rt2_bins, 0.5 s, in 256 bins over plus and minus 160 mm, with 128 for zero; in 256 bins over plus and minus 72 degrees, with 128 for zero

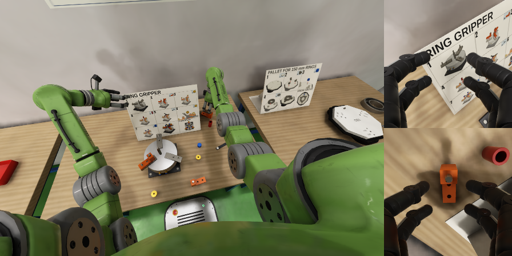R 672 -255 86, 0 0 -100, -77 64 0, 45, tips 18 -30 147, 18 31 146, -18 31 146, -18 -30 146. L 638 227 301, 61 -46 -65, -61 -79 0, 45, tips 18 31 147, 18 -31 147, -18 -31 147, -18 31 147. Base. Camera 104 -14 743, 55 -12 -83, -21 -98 0

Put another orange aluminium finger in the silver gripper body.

0 127 128 91 128 128 128 166 128 129 128 128 127 128 128 127 128 128 129 128 128 128 128 128 128 128 163 128 128 128 128 128 128 128 128 128 128 128 128 128 128 128
